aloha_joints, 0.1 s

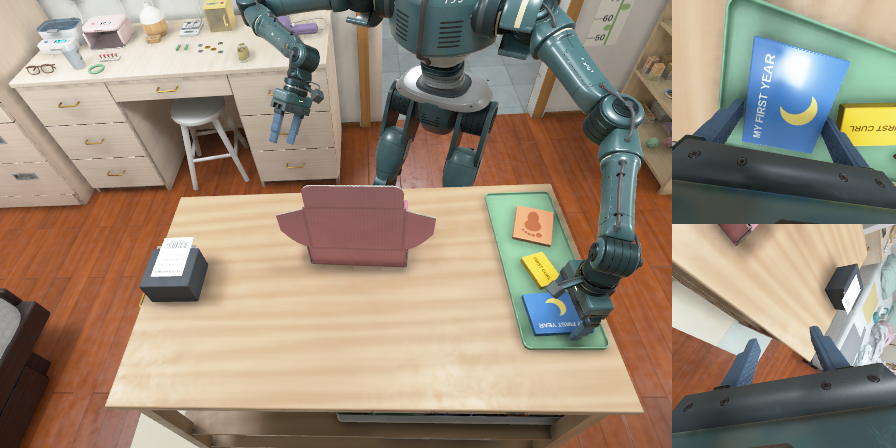R joints 81 63 -91 130 43 -74 -13, 474 -235 177, 64 -3 -77, 77 -4 64, 65. L joints 63 52 -71 42 84 -75 -70, 522 533 20, 3 -5 -100, -83 -55 0, 99. Torso joints 432. Base. Camera 1095 396 867, -50 -39 -77, -53 84 -9
[1.100, 0.913, -1.231, 0.730, 1.470, -1.313, -1.214, 0.90, 1.413, 1.102, -1.584, 2.266, 0.743, -1.292, -0.231, 0.59, 0.432, 0.000, 0.000, 0.000]

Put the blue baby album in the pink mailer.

[1.100, 0.913, -1.231, 0.730, 1.470, -1.313, -1.214, 0.86, 1.413, 1.102, -1.584, 2.266, 0.743, -1.292, -0.231, 0.59, 0.432, 0.000, 0.000, 0.000]
